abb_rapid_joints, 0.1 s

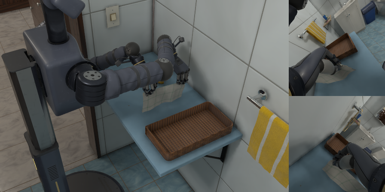R joints 79 -2 -93 54 52 -109 136, 625 -60 148, 8 -6 -99, 15 -99 7, 0, tips 14 38 126, 21 52 126, 4 52 126, -12 47 121, -27 49 109. L joints 28 13 -39 112 54 -84 -27, 416 -48 149, 3 -14 -99, -11 98 -14, 0, tips 14 -37 125, 21 -51 126, 4 -51 126, -13 -48 122, -28 -49 109. Torso joints 787. Base. Camera -235 -1061 1152, 40 65 -65, 85 -53 0
T_ROB_R: MoveAbsJ [79.1,-2.0,-93.5,53.9,52.2,-109.0,136.4], vmax, fine, tool0;
T_ROB_R: g_MoveTo 0.0;
T_ROB_R: Set_thumb [14.5,38.4,125.8];
T_ROB_R: Set_index [21.4,52.2,126.2];
T_ROB_R: Set_middle [3.9,52.0,125.7];
T_ROB_R: Set_ring [-12.4,46.7,121.4];
T_ROB_R: Set_little [-27.2,49.2,109.3];
T_ROB_L: MoveAbsJ [28.2,12.6,-38.6,112.4,54.3,-83.7,-27.2], vmax, fine, tool0;
T_ROB_L: g_MoveTo 0.0;
T_ROB_L: Set_thumb [14.2,-37.1,125.1];
T_ROB_L: Set_index [21.4,-50.6,125.7];
T_ROB_L: Set_middle [4.1,-51.0,125.7];
T_ROB_L: Set_ring [-13.1,-48.1,122.1];
T_ROB_L: Set_little [-27.6,-49.0,109.3];
Set_torso [787.1];
Set_base [0.0,0.0,0.0];

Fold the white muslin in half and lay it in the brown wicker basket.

T_ROB_R: MoveAbsJ [80.0,1.3,-95.2,53.1,49.9,-105.2,133.2], vmax, fine, tool0;
T_ROB_R: Set_thumb [15.6,49.4,122.7];
T_ROB_R: Set_index [20.7,45.7,124.0];
T_ROB_R: Set_middle [4.2,48.6,124.1];
T_ROB_R: Set_ring [-12.4,46.6,121.4];
T_ROB_R: Set_little [-27.0,49.7,109.3];
T_ROB_L: MoveAbsJ [34.9,11.8,-45.1,104.7,56.5,-74.4,-25.2], vmax, fine, tool0;
T_ROB_L: Set_thumb [15.6,-47.6,121.9];
T_ROB_L: Set_index [20.5,-43.4,123.0];
T_ROB_L: Set_middle [4.4,-48.8,124.3];
T_ROB_L: Set_ring [-12.7,-47.6,121.6];
T_ROB_L: Set_little [-27.5,-48.9,109.3];
